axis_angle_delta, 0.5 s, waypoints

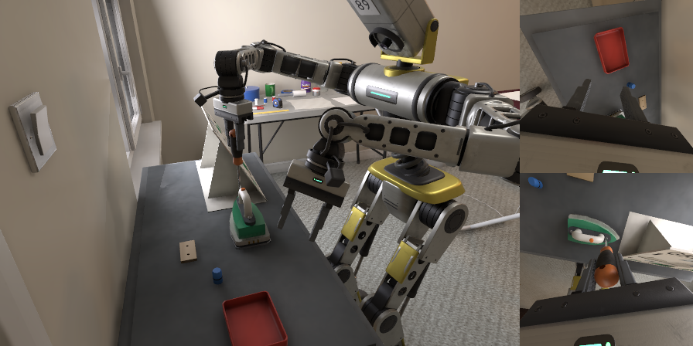R 499 -109 249, 0 0 -100, 26 -96 0, 33. L 507 240 191, 41 2 -91, 74 -59 32, 54. Base. Camera 783 717 574, -35 -83 -43, -91 41 -4

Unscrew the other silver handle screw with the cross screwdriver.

right position: -0.1 -0.3 0.1; rotation: 0.00 0.00 -1.00 62.0; gripper: 0.0
left position: 0.0 0.0 0.0
base: 0.0 0.0 0.0
